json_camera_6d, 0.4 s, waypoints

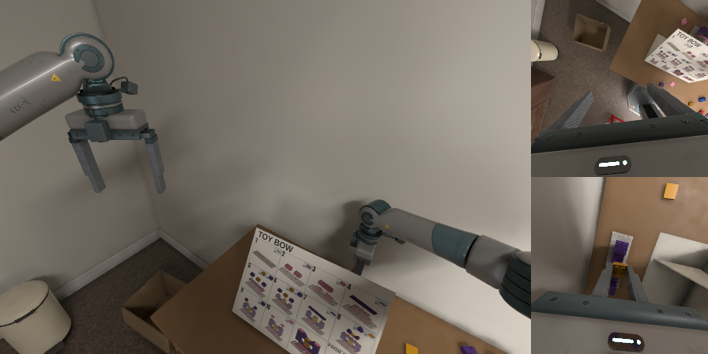R 312 330 825, -2 87 50, -49 43 -76, 30. L -303 20 540, 0 87 50, 100 1 -1, 128. Base. Camera 1567, 0 -86 -50
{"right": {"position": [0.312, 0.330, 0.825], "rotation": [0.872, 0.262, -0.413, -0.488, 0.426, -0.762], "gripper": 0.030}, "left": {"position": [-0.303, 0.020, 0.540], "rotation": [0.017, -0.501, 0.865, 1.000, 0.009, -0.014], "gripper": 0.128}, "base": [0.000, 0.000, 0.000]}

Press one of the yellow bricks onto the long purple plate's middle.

{"right": {"position": [0.300, 0.346, 0.853], "rotation": [0.821, 0.289, -0.492, -0.570, 0.413, -0.710], "gripper": 0.000}, "left": {"position": [-0.302, 0.020, 0.539], "rotation": [0.017, -0.502, 0.864, 1.000, 0.009, -0.015], "gripper": 0.128}, "base": [0.000, 0.000, 0.000]}
